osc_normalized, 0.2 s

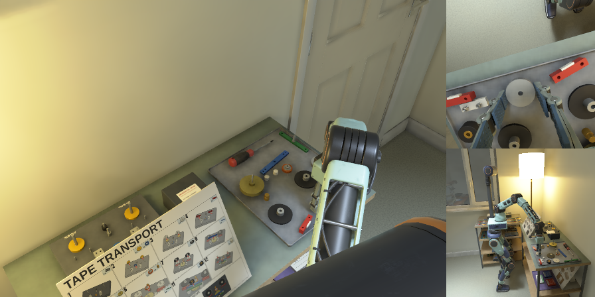R 370 -507 28, 0 -1 -100, 2 100 -1, 54. Base. Camera -63 259 1056, 55 -46 -70, -65 -76 0

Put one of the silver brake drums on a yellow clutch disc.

[0.000, 0.000, 0.044, 0.000, 0.000, 0.000, 0.30, 0.000, 0.000, 0.000]
